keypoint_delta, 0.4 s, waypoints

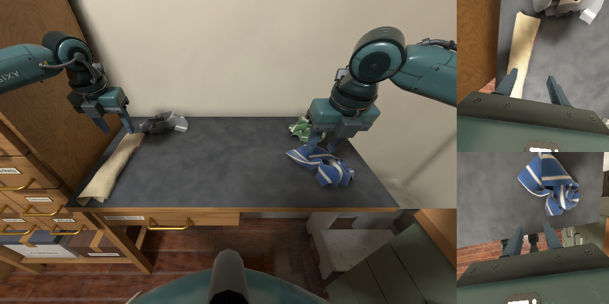R 218 283 332, 0 99 16, 100 -1 1, 41. L -311 302 433, -1 99 17, 100 1 0, 60. Base. Head 0 42. Camera 1290, 0 67 74, 100 0 0

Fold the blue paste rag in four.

R540520558500503457500502457 L610479395 B500500500
